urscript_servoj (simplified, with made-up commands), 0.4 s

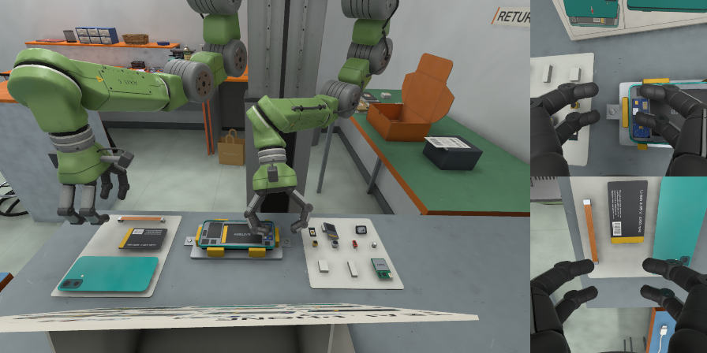R joints 26 -12 79 41 127 138 101, 473 -390 83, 0 0 -100, 100 0 0, 52, tips 18 -34 133, 18 34 133, -18 34 133, -18 -34 133. L joints -44 -27 67 61 119 93 -77, 498 -26 44, 62 13 -77, -1 -99 -17, 43, tips 18 30 130, 18 -30 130, -18 -30 131, -18 27 129. Torso joints 738. Base. Camera 861 -71 440, -82 2 -57, 0 100 3
right: servoj([0.4548, -0.2016, 1.3712, 0.7121, 2.2237, 2.4114, 1.7700])
right: rq_move(149)
right: set_thumb([0.018, -0.034, 0.133])
right: set_index([0.018, 0.034, 0.133])
right: set_middle([-0.018, 0.034, 0.133])
right: set_ring([-0.018, -0.034, 0.133])
left: servoj([-0.7755, -0.4737, 1.1625, 1.0697, 2.0839, 1.6316, -1.3467])
left: rq_move(168)
left: set_thumb([0.018, 0.030, 0.130])
left: set_index([0.018, -0.030, 0.130])
left: set_middle([-0.018, -0.030, 0.131])
left: set_ring([-0.018, 0.027, 0.129])
set_torso([0.738])
set_base([0.000, 0.000, 0.0000])

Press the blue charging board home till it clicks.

right: servoj([0.4522, -0.1899, 1.3635, 0.7054, 2.2236, 2.4100, 1.7733])
right: rq_move(148)
right: set_thumb([0.018, -0.035, 0.134])
right: set_index([0.018, 0.035, 0.133])
right: set_middle([-0.018, 0.035, 0.133])
right: set_ring([-0.018, -0.035, 0.133])
left: servoj([-0.7475, -0.4676, 1.0984, 1.0646, 2.1750, 1.4967, -1.3585])
left: rq_move(167)
left: set_middle([-0.018, -0.030, 0.130])
left: set_ring([-0.018, 0.032, 0.132])
set_base([0.000, 0.000, 0.0001])
